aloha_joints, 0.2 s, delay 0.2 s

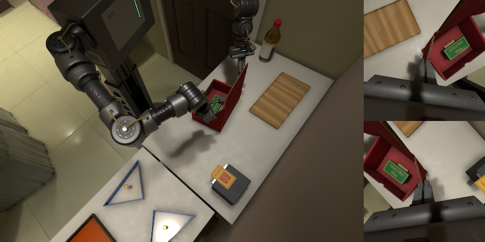R joints 72 26 -79 94 -71 -22 -78, 583 -107 174, 27 28 -92, 73 -69 0, 3. L joints 75 39 -83 92 -64 -11 -94, 598 210 174, 25 -31 -92, -79 -62 0, 3. Torso joints 915. Base. Camera 739 -523 1005, -30 35 -89, 87 47 -10
[1.309, 0.678, -1.448, 1.606, -1.121, -0.194, -1.648, 0.03, 1.260, 0.458, -1.370, 1.636, -1.240, -0.390, -1.360, 0.03, 0.915, 0.000, 0.000, 0.000]

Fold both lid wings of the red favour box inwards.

[1.277, 0.659, -1.432, 1.730, -1.162, -0.393, -1.245, 0.03, 1.322, 0.392, -1.505, 1.709, -1.256, -0.508, -0.888, 0.03, 0.917, 0.000, 0.000, 0.000]
